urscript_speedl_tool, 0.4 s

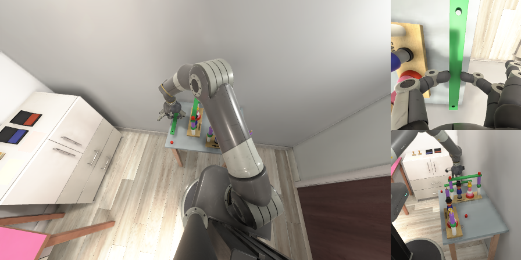R -147 791 532, 0 100 1, -99 0 11, 19, tips 0 -24 158, 30 113 166, 0 19 160, -30 114 166. Camera 871, 0 88 48, 100 0 0

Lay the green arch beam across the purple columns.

speedl(in_tool([0.016, -0.051, -0.222, 0.01, 0.00, 0.22]), a=5)
rq_move(247)
set_thumb([0.000, 0.005, -0.002])
set_index([0.000, -0.009, 0.004])
set_middle([0.000, -0.008, -0.005])
set_ring([0.000, -0.005, 0.006])
